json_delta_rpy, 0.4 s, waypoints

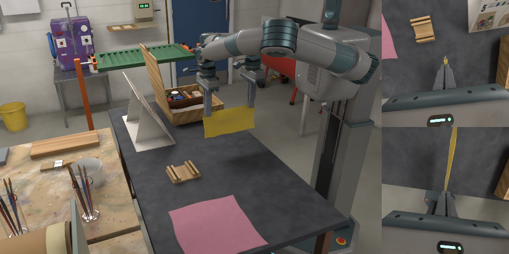R 406 19 209, 0 0 -100, 15 -99 0, 2. L 611 51 209, 0 0 -100, 14 -99 0, 2. Base. Camera 916 1224 791, -17 -87 -47, -98 21 -4

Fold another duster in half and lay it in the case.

{"right": {"position": {"x": -0.4, "y": -0.6, "z": 0.2}, "rotation": {"roll": -0.1, "pitch": 0.0, "yaw": 0.0}, "grip": 0.00}, "left": {"position": {"x": -0.3, "y": -0.5, "z": 0.3}, "rotation": {"roll": 0.0, "pitch": -0.1, "yaw": 0.0}, "grip": 0.00}, "base": {"forward": 24.2, "left": -122.4, "turn_left": 0.0}}
